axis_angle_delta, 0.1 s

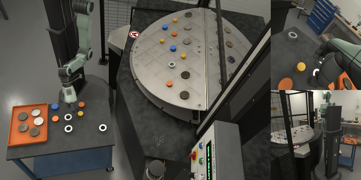R 228 -457 841, 6 -2 -100, 60 -80 5, 67, tips 19 13 149, 31 99 150, 8 99 150, -13 48 79. Base. Camera 842 -1142 2292, -15 56 -81, 92 39 9

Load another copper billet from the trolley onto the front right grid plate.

position: -4.5 -4.3 -1.3; rotation: 0.08 0.19 -0.98 7.4; gripper: 6.6; thumb: 0.0 0.0 0.0; index: 0.0 -0.1 0.0; middle: 0.0 -0.1 0.0; ring: 0.0 0.0 -0.1
base: 0.0 0.0 0.0
